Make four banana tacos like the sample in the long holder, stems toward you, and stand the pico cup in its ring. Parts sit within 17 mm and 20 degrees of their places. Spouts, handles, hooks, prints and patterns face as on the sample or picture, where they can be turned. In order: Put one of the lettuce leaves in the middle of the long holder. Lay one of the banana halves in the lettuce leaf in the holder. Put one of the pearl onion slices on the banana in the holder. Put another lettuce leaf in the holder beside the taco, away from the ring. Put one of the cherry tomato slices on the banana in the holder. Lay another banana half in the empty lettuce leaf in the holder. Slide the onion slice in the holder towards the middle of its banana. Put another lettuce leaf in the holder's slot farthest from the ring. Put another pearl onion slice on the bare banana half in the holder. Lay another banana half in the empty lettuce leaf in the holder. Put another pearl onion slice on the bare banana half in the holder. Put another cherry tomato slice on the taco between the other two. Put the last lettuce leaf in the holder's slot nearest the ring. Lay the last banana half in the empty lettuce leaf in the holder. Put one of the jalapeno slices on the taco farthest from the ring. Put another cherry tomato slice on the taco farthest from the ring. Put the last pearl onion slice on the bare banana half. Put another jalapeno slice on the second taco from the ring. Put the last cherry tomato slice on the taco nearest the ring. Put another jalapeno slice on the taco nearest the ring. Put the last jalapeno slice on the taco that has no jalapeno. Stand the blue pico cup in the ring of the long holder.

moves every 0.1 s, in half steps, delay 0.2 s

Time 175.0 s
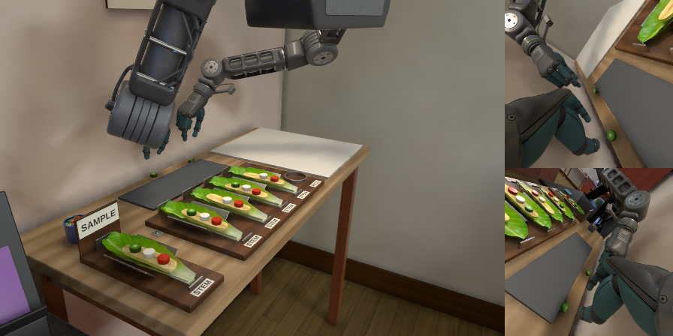C523 R452600559485598509448500415020t515522624i515572625m506543574r490540566e554528574 L427608531471594518448500414021t515478625i515428626m506457574r490460566e451548419

L499544498
L500532500
L501518502
hold
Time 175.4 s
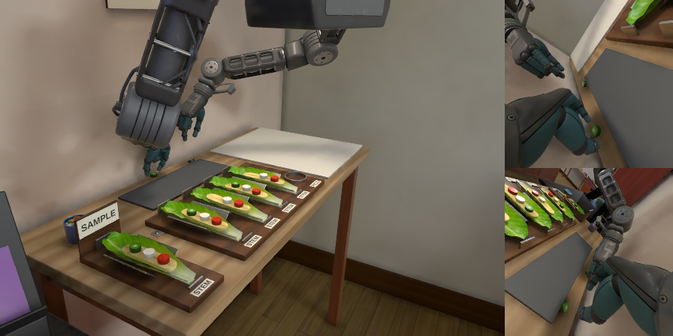C523 R452600559485598509448500415020t515522624i515572625m506543574r490540566e554528574 L426619531471594518448500414021t515478625i515428626m506457574r490460566e453548422

hold
L500500496i500499500
L500494496t501494500i500505500
L499498498
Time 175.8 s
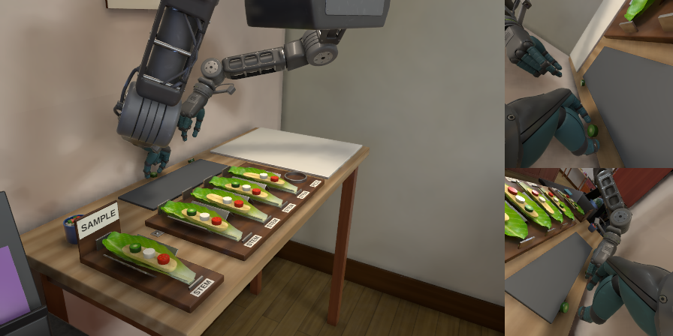C523 R452600559485598509448500415020t515522624i515572625m506543574r490540566e554528574 L426620531471594518448500414021t514479625i515428626m506457574r490460566e453548422

L500504500t501494500i500506500
Lt500495500i500506500
Lt500495500i500506500
Lt500495500i500506500
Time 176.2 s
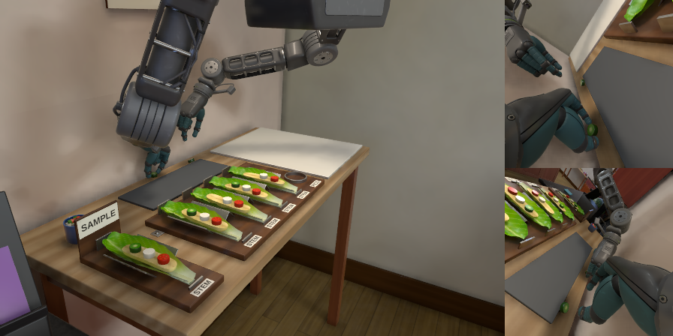C523 R452600559485598509448500415020t515522624i515572625m506543574r490540566e554528574 L426620531471594518448500414013t515473625i515434626m506457574r490460566e452548422

Lt500499499i500504499
L499504498t501495498i501507498m500500499r500500499
Lt501493498i501508498m500500497r500500497
hold
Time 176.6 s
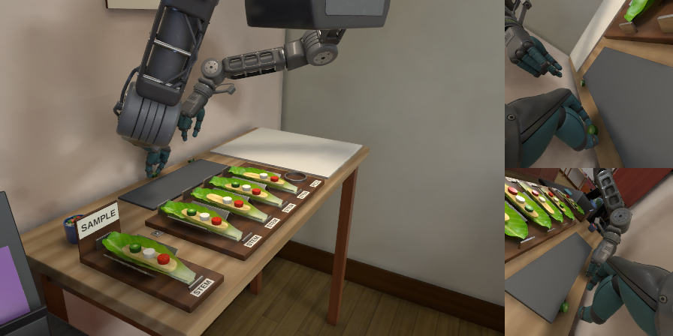C523 R452600560485598509448500415020t515522624i515572625m506543574r490540566e554528574 L426620531471594518448501414010t515471624i515436626m506457574r490460566e453548422

Lm500500497r500500497
R500500500 Lm500500497r500500497
Lm500500497
L499500498
L499494498m500500497r500499498
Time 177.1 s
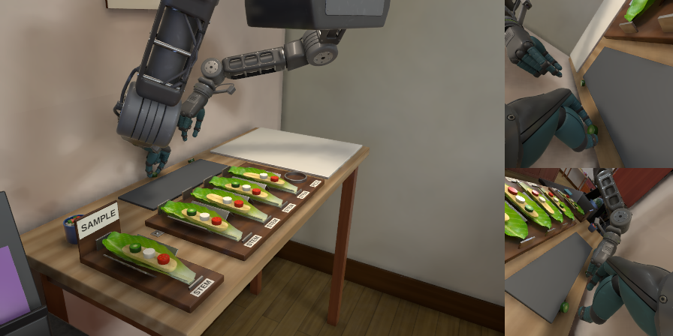C523 R452600560485598509448500415020t515522624i515572625m506543574r490540566e554528574 L426620531471594518448501414009t515470624i515437626m506456569r490460561e453548422

L499484498t500495499i501506498
L500470500t500496499i501505498m500500499r500499499
L502446499
L508424499t500495499m500500501r500500501
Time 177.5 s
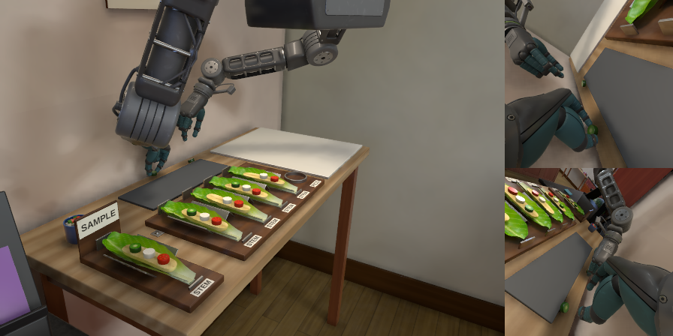C523 R452600560485598509448500415020t515522624i515572625m506543574r490540566e554528574 L426617531471594518448500414009t515471624i515438626m506456567r490459559e452548421

L532422492
L562434486
L590462480
L601484477e553516466
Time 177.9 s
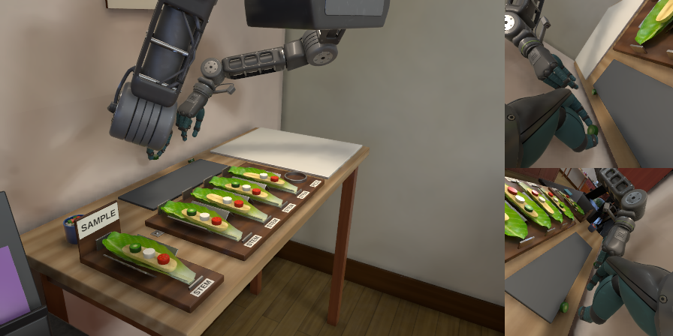C523 R452600560485598509448500415020t515522624i515572625m506543574r490540566e554528574 L433602529471594518448500414009t515471625i516438625m506456568r490459560e453548415

L608498476e562516468
L608500476e562512468
L605500475e561510469
L605500475e564508472
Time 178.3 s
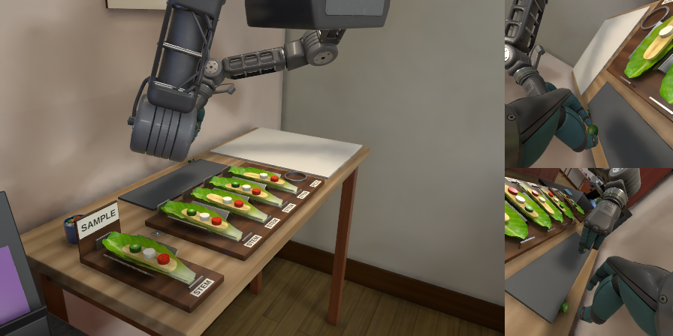C523 R452600560485598509448500415020t515522624i515572625m506543574r490540566e554528574 L454600524471594518448500414009t515471625i516437625m506456568r490459560e464551407

L607500474
L608500476
L608500476
L606500477
